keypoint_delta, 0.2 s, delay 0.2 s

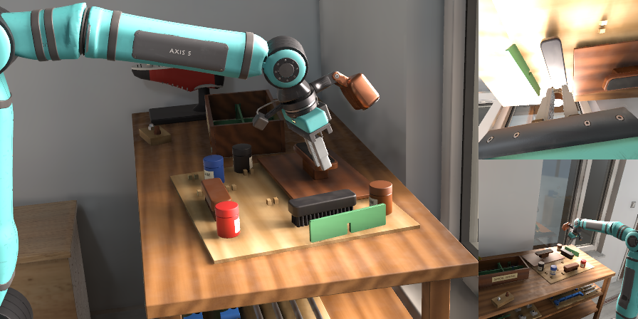R 130 537 1502, 30 95 12, -36 -1 93, 16. Base. Camera 1472, -2 33 94, 100 7 0

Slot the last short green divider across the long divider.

R520518416501500501499500500 B500500500
